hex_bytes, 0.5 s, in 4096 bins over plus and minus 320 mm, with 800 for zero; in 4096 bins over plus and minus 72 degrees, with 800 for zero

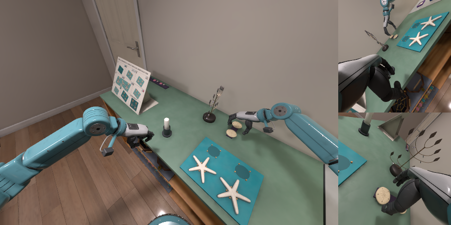R 378 498 393, 0 100 0, -59 0 81, 70, tips 15 5 124, 21 89 125, 4 89 125. L -119 449 265, 0 100 0, -86 0 -50, 13, tips 18 -27 107, 18 -67 107, 7 -43 74. Base. Head 0 44. Camera 570, 0 70 72, 100 0 0

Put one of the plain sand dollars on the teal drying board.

80881F84E800800800477800800800800800800800800800800800800800800800DD88008008008008008008008008008008017FF800800
